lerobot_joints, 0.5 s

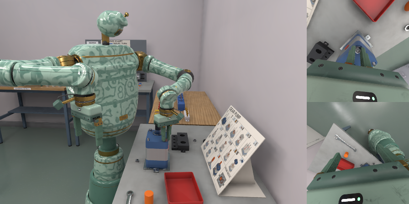R joints 117 77 -114 124 -119 104 -77, 352 -355 293, 1 0 -100, -100 0 -1, 110. L joints 78 17 -93 97 107 -102 91, 405 28 165, -1 0 -100, -37 -93 0, 16. Torso joints 466. Base. Camera 960 -741 621, -61 74 -28, 77 64 0
{"right_j1.pos": 116.9, "right_j2.pos": 76.9, "right_j3.pos": -114.3, "right_j4.pos": 123.7, "right_j5.pos": -118.8, "right_j6.pos": 104.4, "right_j7.pos": -77.3, "right_grip.pos": 100, "left_j1.pos": 77.7, "left_j2.pos": 17.0, "left_j3.pos": -93.0, "left_j4.pos": 96.6, "left_j5.pos": 107.3, "left_j6.pos": -102.2, "left_j7.pos": 90.8, "left_grip.pos": 15, "t1.pos": 466.5, "forward.pos": 0.0, "left.pos": 0.0, "turn_left.pos": 0.0}

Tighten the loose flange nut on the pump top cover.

{"right_j1.pos": 117.1, "right_j2.pos": 76.9, "right_j3.pos": -114.2, "right_j4.pos": 124.0, "right_j5.pos": -118.8, "right_j6.pos": 104.8, "right_j7.pos": -77.3, "right_grip.pos": 100, "left_j1.pos": 73.0, "left_j2.pos": 17.2, "left_j3.pos": -87.2, "left_j4.pos": 97.4, "left_j5.pos": 106.4, "left_j6.pos": -109.2, "left_j7.pos": 32.1, "left_grip.pos": 0, "t1.pos": 465.0, "forward.pos": 0.0, "left.pos": 0.0, "turn_left.pos": 0.0}
